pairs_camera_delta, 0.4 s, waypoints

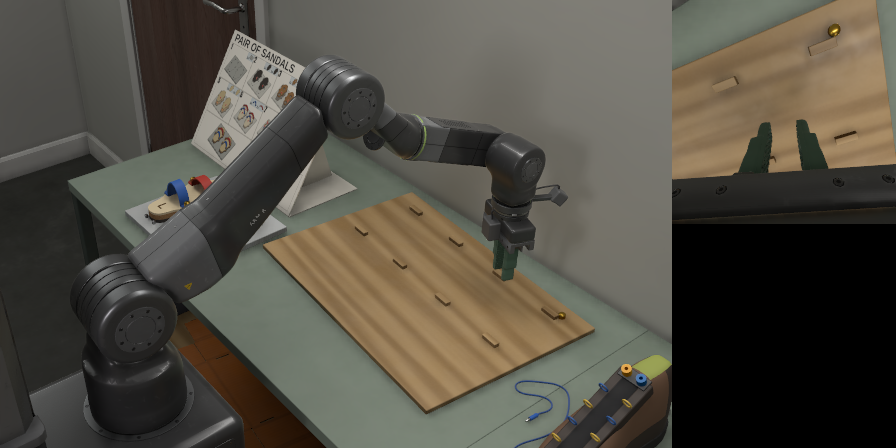R 305 80 1637, 0 83 56, 29 53 -80, 25. Base. Camera 1071, -1 -83 -55

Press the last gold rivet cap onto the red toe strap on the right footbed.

position x=+103 y=+38 z=-19 rotation rx=+0.0 ry=+11.9 rz=+7.7 | base forward=+0 left=+0 turn_left=+0.0
